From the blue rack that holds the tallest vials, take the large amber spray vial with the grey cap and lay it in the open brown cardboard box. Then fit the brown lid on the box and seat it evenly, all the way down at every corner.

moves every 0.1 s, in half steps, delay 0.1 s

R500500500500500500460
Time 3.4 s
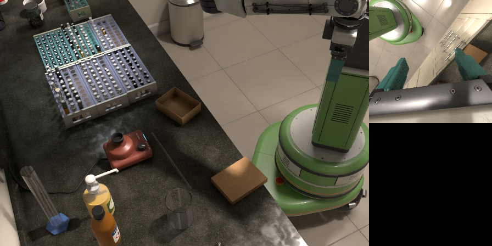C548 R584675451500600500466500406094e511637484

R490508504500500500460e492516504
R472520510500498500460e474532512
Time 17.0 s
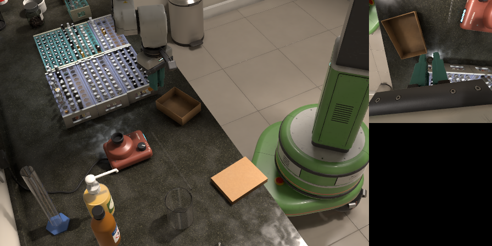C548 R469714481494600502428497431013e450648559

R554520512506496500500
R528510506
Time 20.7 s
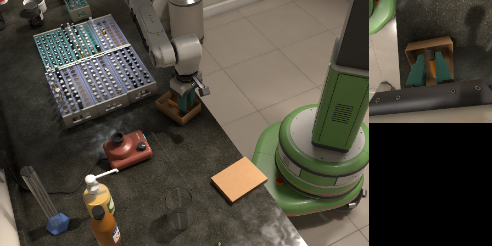C548 R487736482494600506431500428022e457658551

R506482490500502500540
R514468472500504500540
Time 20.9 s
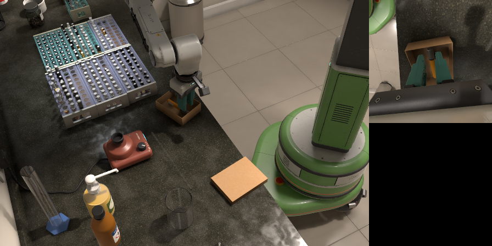C548 R487736481494600506431500428022e457658551

R534474438498506498540
R549490408496510496540
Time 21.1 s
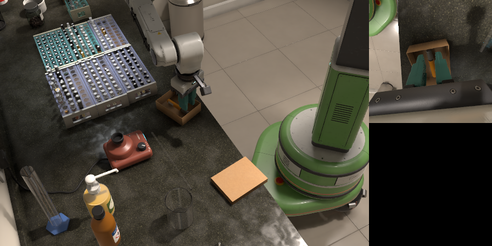C548 R489732477494600506430500429026e457656548

R561498388496512496540
R563500382496514496540
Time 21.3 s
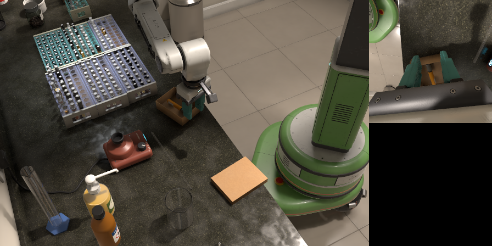C548 R495732467496600505427500432044e460657539

R563500382494514496500
R561502384494514498500
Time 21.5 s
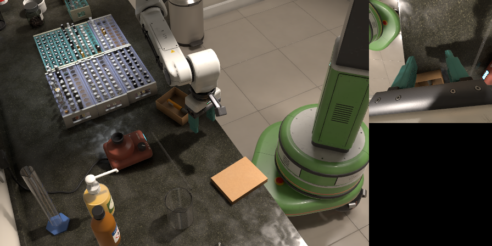C548 R501732454498600504423501436062e466658528

R559514390494512498500
R553528402494512498500
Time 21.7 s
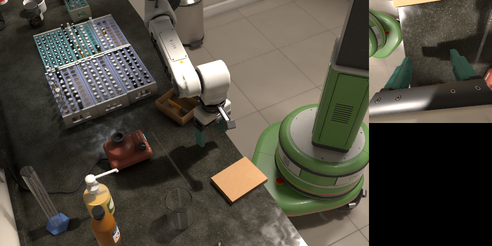C548 R508732442499600502420500439079e474658517

R536536432496508498500
R520536460
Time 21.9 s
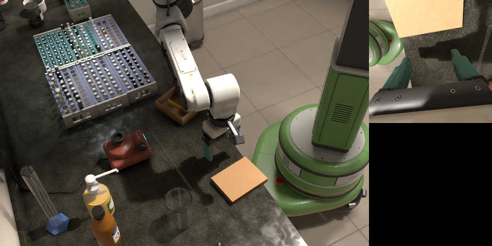C548 R513736433500600501418500443079e482658509

R508522482498502500500
R502508494
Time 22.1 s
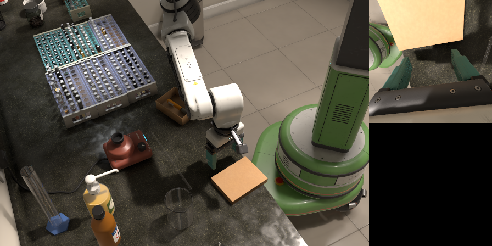C548 R514739429500600501418500443079e488660505

hold
hold
hold
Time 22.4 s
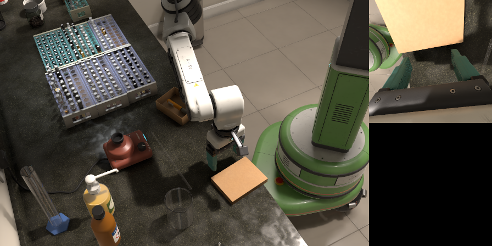C548 R514740429500600500417500444079e489660504

R500516498
R502530494500502500500
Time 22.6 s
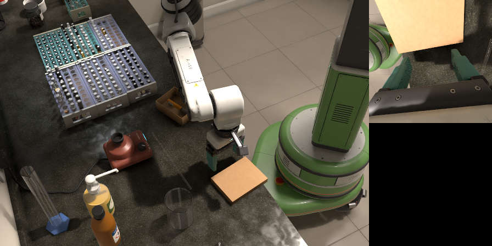C548 R514741429500600500417500444079e489661504

R512524490500508500500
R520508488498516500500
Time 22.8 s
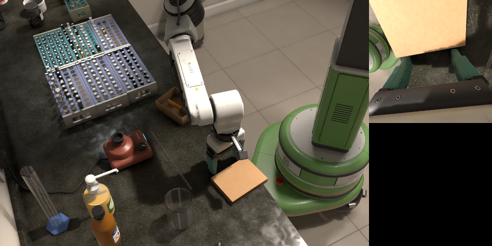C548 R515744428500600501417500445079e490661504

R522500490498520500500
R522500492500520500500
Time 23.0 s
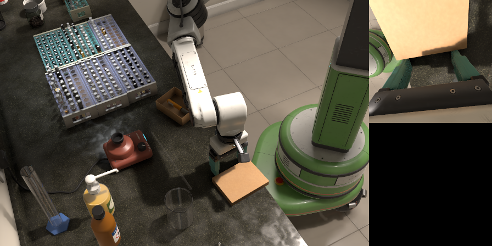C548 R517744427500600500413500450079e492662503

R520498490500520500500
R520498490500520500500
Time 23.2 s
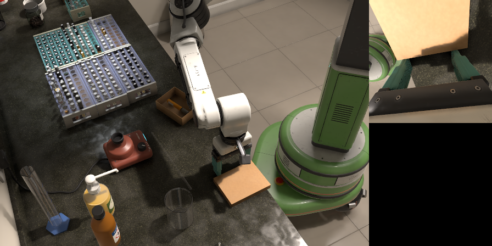C548 R519744426500600500410500457079e494662502

R518500490500520500500
R516500490500516500500
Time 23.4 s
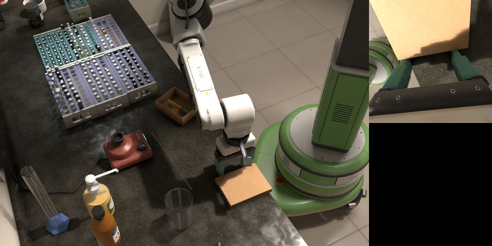C548 R521744425500600500407500464079e496662500

R514500492500512500500
R510498494500510500500
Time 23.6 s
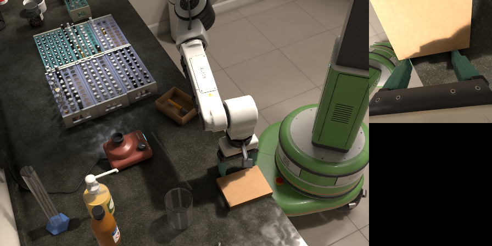C548 R523744424500600500405500469079e498662499

R508498496500510500500
R508498496500508500500
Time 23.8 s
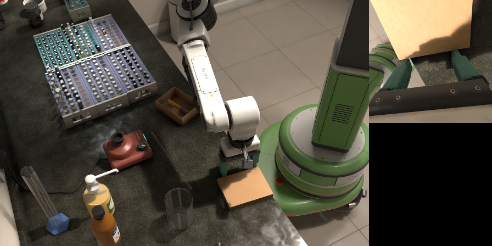C548 R524744423500600500404500472079e499662498

R504500496500506500500
hold
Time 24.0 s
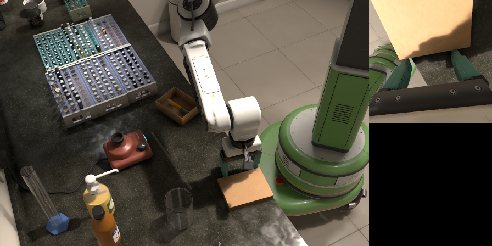C548 R525744423500600500403500475079e499662498

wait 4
R500500502
hold
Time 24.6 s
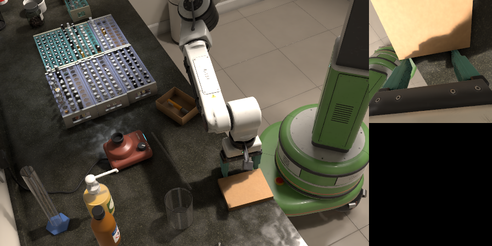C548 R525744423500600500403500476079e500662498

hold
hold
R500476502500500500460
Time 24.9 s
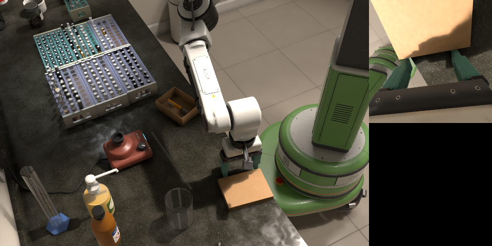C548 R525744423500600500403500476079e500662498

R502452504498498502460
R510444506490494514460
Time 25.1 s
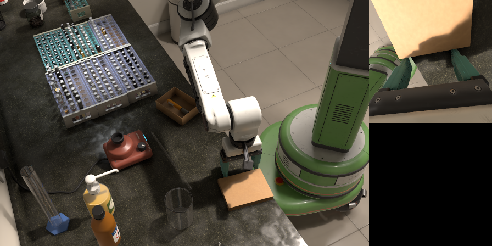C548 R525743423500600500403500476079e499661498

R522454510484488528500e480478502
R530470510478484540460e496476492
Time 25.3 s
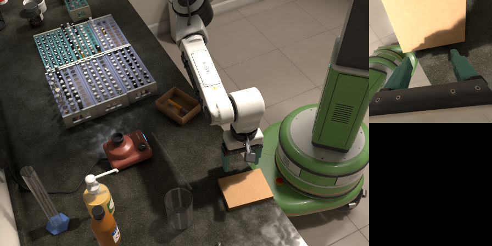C548 R525737424496600497404495474072e495658499

R536488510474482546500e514478482
R538496510472482548500
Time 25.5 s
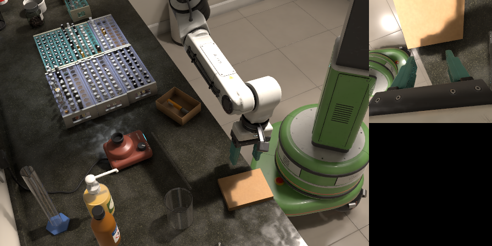C548 R529733425478597486408475469050e495655497

R538498510474482548500
R536498510474482548500
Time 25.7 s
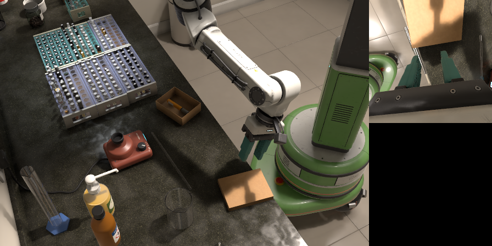C548 R532733426467592478414461467039e497654496

R538498510474482548500
R538498510472482548500e576488466
